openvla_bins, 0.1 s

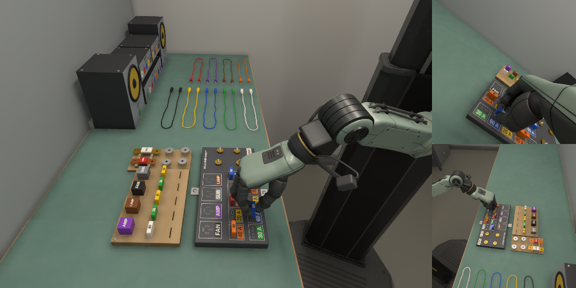R 85 140 565, -7 77 63, -100 -6 -3, 3, tips 19 46 148, 30 68 149, 9 68 150, -14 51 68. Base. Camera 525, 2 -77 -63

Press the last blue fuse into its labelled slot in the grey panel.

128 129 130 128 127 127 0 128 128 128 128 128 128 128 128 128 128 128 128 128 128 128
